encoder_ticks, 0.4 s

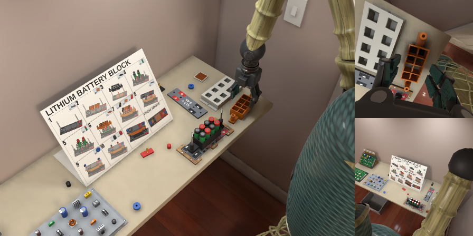R joints 152 13 -17 141 -22 -10 101, 447 -367 920, -1 0 -100, -98 19 1, 71. Torso joints 644. Camera 238 683 1964, 28 -60 -75, -91 -42 0
3778,2201,1854,3649,1799,1938,3201,71,644

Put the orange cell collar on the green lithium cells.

3771,2199,1855,3648,1803,1945,3197,71,643
